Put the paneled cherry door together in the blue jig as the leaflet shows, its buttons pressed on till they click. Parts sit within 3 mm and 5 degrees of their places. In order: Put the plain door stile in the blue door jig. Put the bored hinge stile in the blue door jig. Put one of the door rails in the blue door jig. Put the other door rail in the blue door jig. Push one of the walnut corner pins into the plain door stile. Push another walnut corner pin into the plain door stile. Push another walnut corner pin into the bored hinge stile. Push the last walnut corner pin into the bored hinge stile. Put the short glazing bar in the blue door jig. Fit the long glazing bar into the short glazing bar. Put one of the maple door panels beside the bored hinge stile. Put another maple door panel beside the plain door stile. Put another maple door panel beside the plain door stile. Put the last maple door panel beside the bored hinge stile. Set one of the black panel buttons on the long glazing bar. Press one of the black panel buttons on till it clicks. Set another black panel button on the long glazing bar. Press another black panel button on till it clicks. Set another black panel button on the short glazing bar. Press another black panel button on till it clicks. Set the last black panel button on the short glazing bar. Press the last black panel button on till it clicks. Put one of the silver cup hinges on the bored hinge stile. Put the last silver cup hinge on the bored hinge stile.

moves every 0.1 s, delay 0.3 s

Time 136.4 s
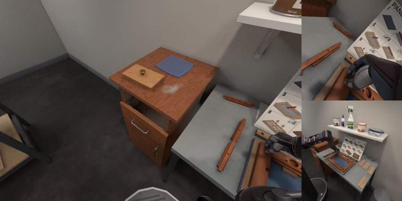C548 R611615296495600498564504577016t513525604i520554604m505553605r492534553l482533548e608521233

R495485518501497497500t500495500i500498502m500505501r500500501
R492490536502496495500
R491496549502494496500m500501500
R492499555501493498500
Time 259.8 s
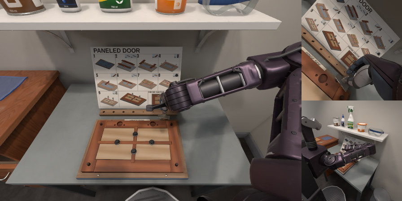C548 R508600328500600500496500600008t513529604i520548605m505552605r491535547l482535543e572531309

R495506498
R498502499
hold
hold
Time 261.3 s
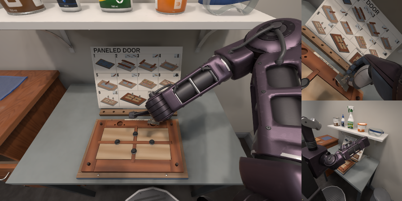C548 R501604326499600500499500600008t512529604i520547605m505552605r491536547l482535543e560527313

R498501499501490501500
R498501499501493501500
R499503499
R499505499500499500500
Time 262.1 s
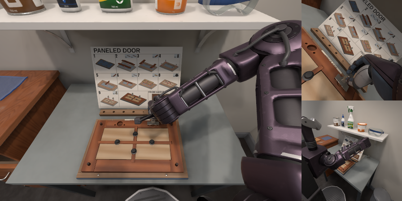C548 R501607325498600502482498598008t512529604i520547605m505552605r491536547l482535543e563528313

hold
hold
hold
Rt500504499i500499499m500496498
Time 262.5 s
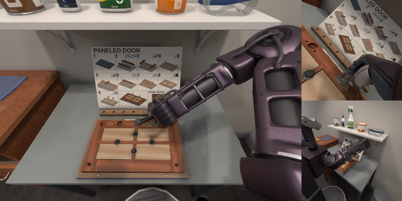C548 R500609325498600502482498598008t512529604i520547605m505552605r491536547l482535543e563530313

Rt500501500i500499500m500499500
Rt500498500i500502500m500502500
Rt500496500i500505500m500504500
Ri500504500
Rt500498500
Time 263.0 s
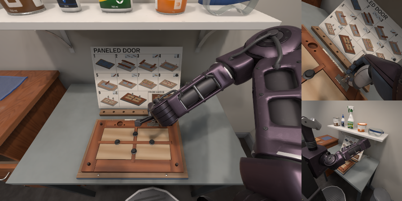C548 R500609325498600502482498598009t513528604i520547605m505553605r491536547l482535543e563530313

Rm500499500
Rm500499500
R499495499
R499487499e501487496
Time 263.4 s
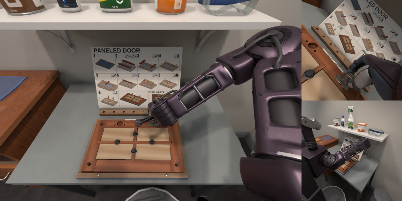C548 R500609325498600502482498598016t512525604i520551605m505556605r491536547l482535543e563530313

R506480504e511481490
R519477511499499499500i500503500r500499501l500500501e528482482
R533480519498498498500t500496500i500507500m500503500l500500502e547500476
R543488525r500499505l500499503e559519472
R547496528499498499500m500503500r500499504l500499503e559532470
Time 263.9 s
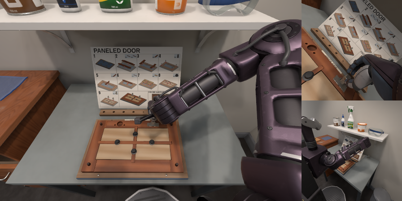C548 R502604326498600502482498598016t512525604i520552605m505555605r491536547l482535543e567525310

R548500529500498500500t500498500e551531468
R548500529501498500500r500498503l501498503e541525468
R547500529501498499500r500499503e532520471
R546499531501498499500r500500502l501499502
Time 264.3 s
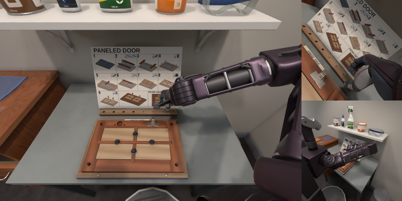C548 R519600336499600499479501598024t512521604i520558605m505558605r491534551l481534546e589534298

R545499534500498500500r500500501l500500501
R541499538500498500500r500501501
R535500543l500500501
R526500548501499499500
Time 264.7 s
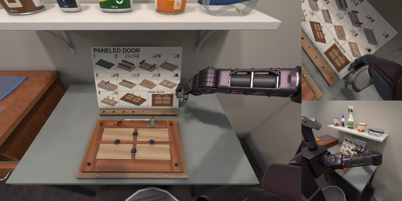C548 R537600348499600500477500597025t512520604i520558605m505559605r492533554l482532549e599540289

R514500553501499499500r500500501e479495524
R505503554e470498533
R500508553e466505535
R498514546e467511531
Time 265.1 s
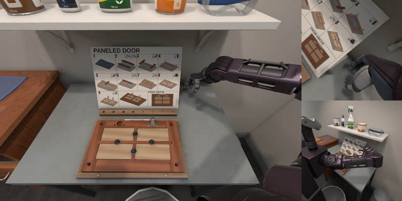C548 R550600366499600499475501597025t512520604i520558605m505559605r492534555l482532550e595540293

R497518537
R498517526
R498513517
R498507509
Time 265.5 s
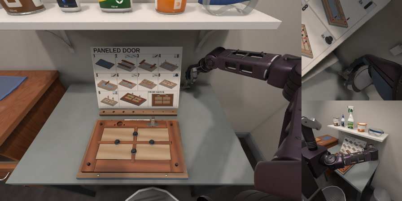C548 R552604385499600499475501597025t512520604i520558605m505559605r492534556l482532550e583543305

R498503503
hold
hold
hold
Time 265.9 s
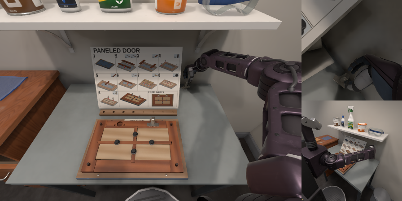C548 R551608392500600500475500597025t512520604i520558605m505559605r492534556l482532550e578547308

hold
hold
R499498499
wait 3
R499501500504500501500
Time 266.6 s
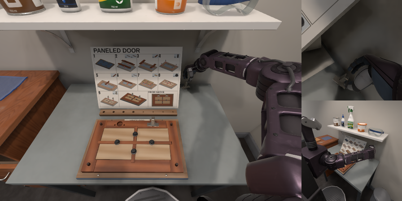C548 R551608392500600500475500597025t512520604i520558605m505559605r492534556l482532550e578546308

R500504501509500502500
R500508502510500503500
R500510502509499503500
R499510501
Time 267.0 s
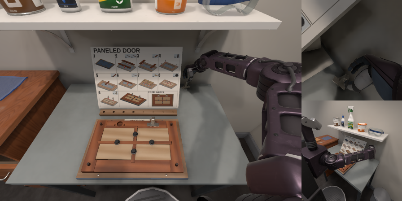C548 R551609393499600505475495597025t512520604i520558605m505559605r492534556l482532550e579547308

R499509499
R499505499501500500500
hold
hold
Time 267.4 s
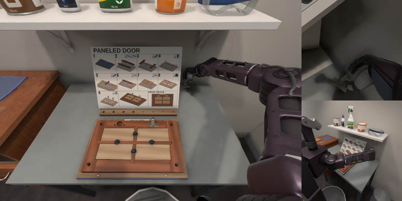C548 R551613394496599513474487596025t512520604i520558605m505559605r492534556l482532550e581550307

Rt500504500i499495500m500495500
hold
Rt500504500i500495500m500495500
Rt500503500i500495500m500495500
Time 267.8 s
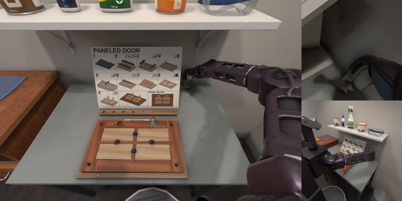C548 R551614394496599513474486596025t512520604i520558605m505559605r492534556l482532550e581550307

Rt500503500i500495500m500495500
Rt500503500i500495500m500495500
Rt500501500i500499500m500499500
Rt501506498i499498499m500498498r500500499l500501499
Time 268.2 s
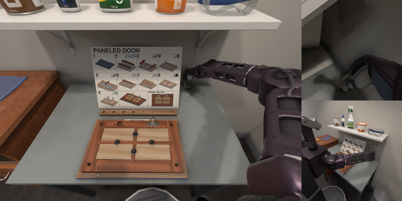C548 R551614394496599513474486596014t512525604i520551605m505551606r492534556l482532550e581550307

Rt501510497i499497498m500497497r500500497l501500498
Rm500496498
Ri499495499m500495499l501500498
R499497498r500500498l501500498
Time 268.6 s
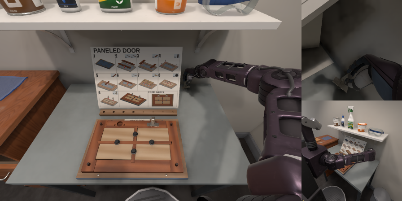C548 R551614394496599513474486596012t513526604i520551605m505551605r492534554l482533549e581550307

R499495498r500500498
R499492497496501499500r500500498l500500498
R499489496492500498500
R499487496490500497500i500495498r500500498l500500498
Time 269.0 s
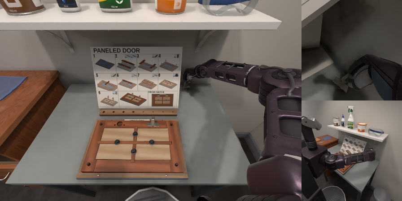C548 R551613394496599513474486596012t513526604i519550606m505550606r492533552l483533547e581550307

R499486495491500497500
R498483491494500498500e500486499
R499478485i499496499r500501498l500501499
R500468476
